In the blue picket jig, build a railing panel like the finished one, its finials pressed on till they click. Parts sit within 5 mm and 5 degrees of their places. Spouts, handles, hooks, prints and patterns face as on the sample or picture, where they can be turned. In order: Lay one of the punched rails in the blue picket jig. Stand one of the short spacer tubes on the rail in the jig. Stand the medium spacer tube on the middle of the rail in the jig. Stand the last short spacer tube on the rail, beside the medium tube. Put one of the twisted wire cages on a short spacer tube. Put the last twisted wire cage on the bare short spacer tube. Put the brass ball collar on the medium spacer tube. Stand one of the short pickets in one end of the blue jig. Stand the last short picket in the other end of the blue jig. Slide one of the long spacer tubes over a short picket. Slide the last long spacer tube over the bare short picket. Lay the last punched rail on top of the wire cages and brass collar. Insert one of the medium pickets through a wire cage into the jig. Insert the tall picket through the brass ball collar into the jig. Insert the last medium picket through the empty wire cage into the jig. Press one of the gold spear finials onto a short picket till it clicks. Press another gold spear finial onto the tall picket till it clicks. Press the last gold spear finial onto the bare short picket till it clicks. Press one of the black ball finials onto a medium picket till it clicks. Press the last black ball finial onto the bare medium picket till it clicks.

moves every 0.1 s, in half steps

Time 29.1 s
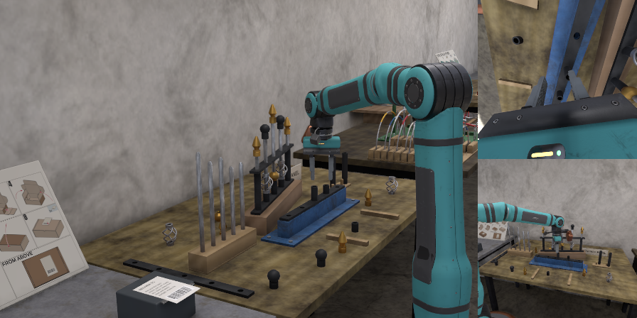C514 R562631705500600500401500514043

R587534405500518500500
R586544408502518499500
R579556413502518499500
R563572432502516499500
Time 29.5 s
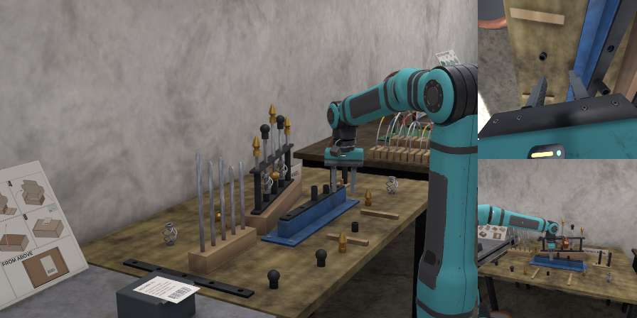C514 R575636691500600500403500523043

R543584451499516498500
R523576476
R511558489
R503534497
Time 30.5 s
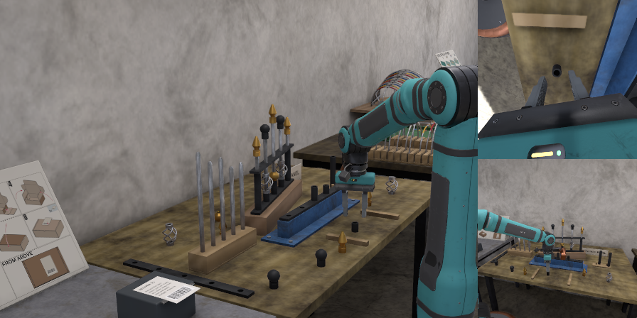C514 R582653683501600500405501531043

R501518497
R501540497
R501554497
R501550497
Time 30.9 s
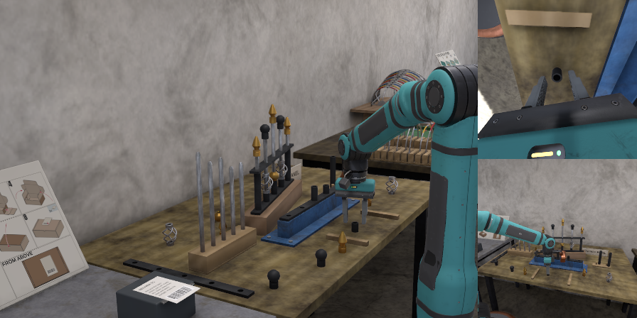C514 R582658683501600500405501531043

R501534497
R501518497
hold
hold
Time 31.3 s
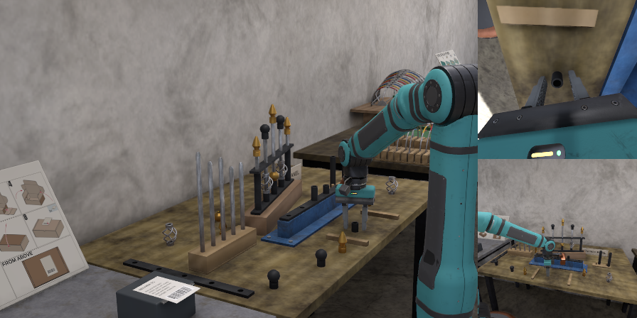C514 R583663683501600500405501531043

hold
R500498500501500502460
R500498500501500502460
R501498497500500500467
hold
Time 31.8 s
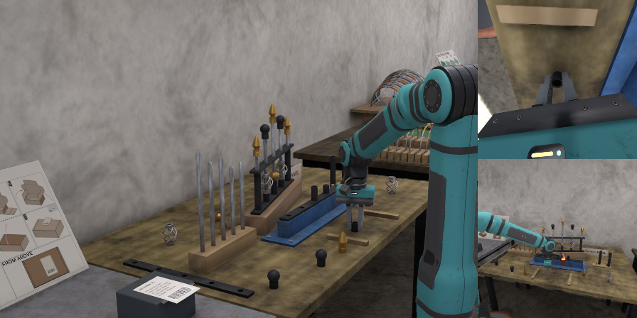C514 R583663683500600500405500531019

hold
hold
R499476498
R494452500
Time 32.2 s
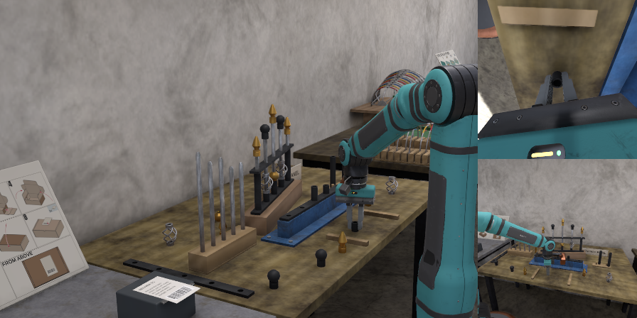C514 R583662683500600500405500531019

R478424504
R459410510
R430410519
R409420525
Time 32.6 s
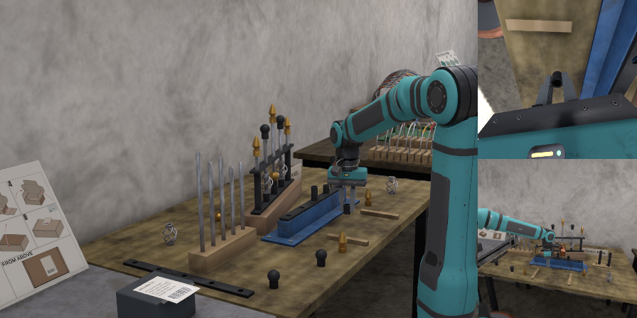C514 R577649685501600500405501531019

R393432529
R389438529
R387440530
R389450529
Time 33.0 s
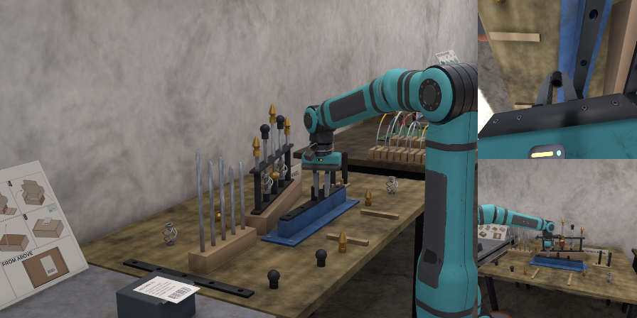C514 R559639690501600500405501531019

R404484525
R425522521
R455544511
R478544504
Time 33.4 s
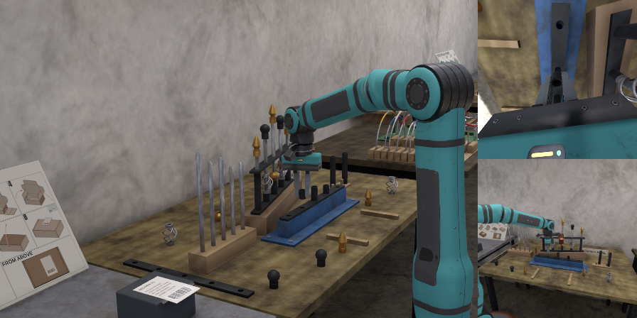C514 R544641694501600500405501531019

R496528500
R501514497
hold
R501500497
